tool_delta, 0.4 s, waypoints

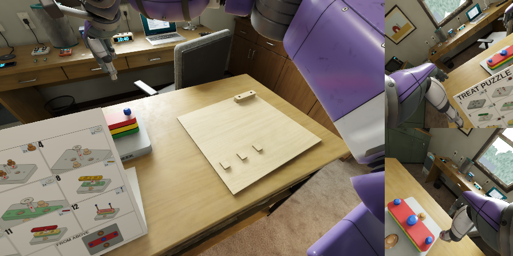R -226 201 411, 0 100 0, -66 0 75, 30, tips 15 15 124, 15 78 126, 7 44 74, -10 40 66. L -512 93 44, 0 100 0, 46 0 -89, 96, tips 15 12 123, 21 -106 124, 4 -106 125, -13 -107 122. Base. Head -27 45. Camera 441, 0 71 70, 100 0 0

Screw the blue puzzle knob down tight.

done
